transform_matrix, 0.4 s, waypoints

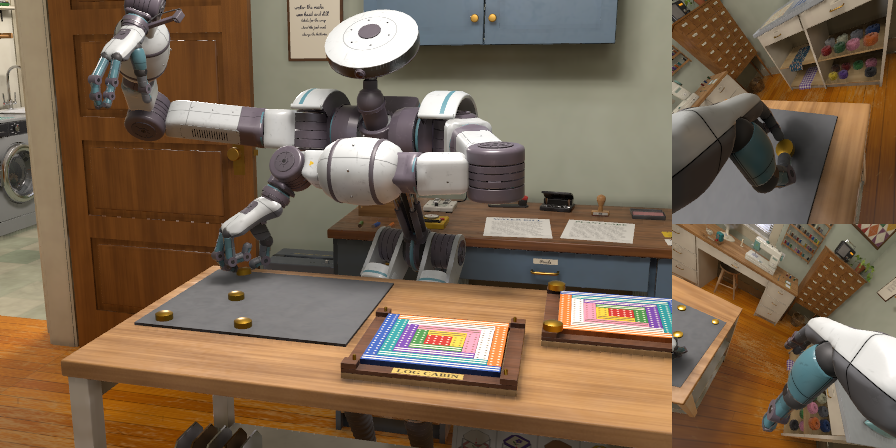R 632 -406 1258, 0 0 -100, 100 0 0, 119, tips 21 -14 152, 30 130 154, 6 130 155. L 653 -81 888, 0 0 -100, -84 55 0, 13, tips 25 -34 133, 26 -81 136, 9 -54 88. Base. Camera 2043 884 1383, -86 -45 -23, -46 89 -1
right matrix: -0.001 1.000 -0.001 0.632 1.000 0.001 0.004 -0.406 0.004 -0.001 -1.000 1.258; gripper: 0.119; thumb: 0.021 -0.014 0.152; index: 0.030 0.130 0.154; middle: 0.006 0.130 0.155
left matrix: -0.548 -0.837 0.002 0.653 -0.837 0.548 0.001 -0.081 -0.002 -0.001 -1.000 0.888; gripper: 0.013; thumb: 0.025 -0.034 0.133; index: 0.026 -0.081 0.136; middle: 0.009 -0.054 0.088
base: 0.000 0.000 0.000

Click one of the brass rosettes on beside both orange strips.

right matrix: 0.001 1.000 0.000 0.632 1.000 -0.001 0.000 -0.406 0.000 0.000 -1.000 1.258
left matrix: -0.545 -0.838 -0.003 0.659 -0.838 0.545 -0.004 -0.017 0.004 0.000 -1.000 0.921; gripper: 0.000; thumb: 0.025 -0.040 0.131; index: 0.027 -0.072 0.133; middle: 0.009 -0.054 0.083
